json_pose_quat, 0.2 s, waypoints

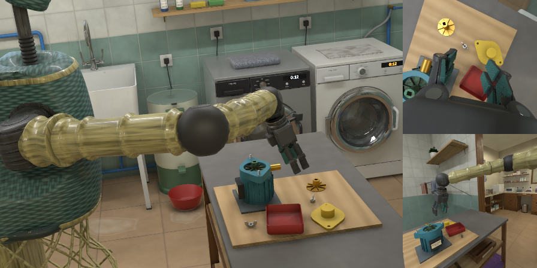R 797 61 185, 34 13 -93, 26 -96 -4, 64. Camera 629 -1586 934, -7 93 -36, 100 3 -9
{"arm": {"position": [0.797, 0.061, 0.185], "rotation": [0.043, -0.975, -0.128, -0.178], "gripper": 0.064}}

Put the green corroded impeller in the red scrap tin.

{"arm": {"position": [0.753, 0.093, 0.193], "rotation": [0.024, -0.977, -0.129, -0.169]}}
